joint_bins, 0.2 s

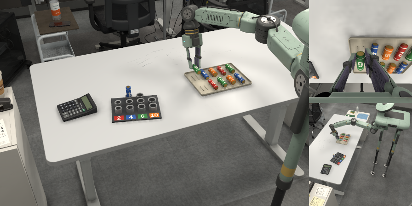R joints 13 96 -97 55 110 -100 -138, 804 167 69, -29 0 -96, 1 -100 0, 23. Torso joints 607. Base. Camera -512 848 956, 75 -27 -61, -35 -94 -1

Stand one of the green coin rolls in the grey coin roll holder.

128 128 128 128 128 128 128 31 128 128 128 128
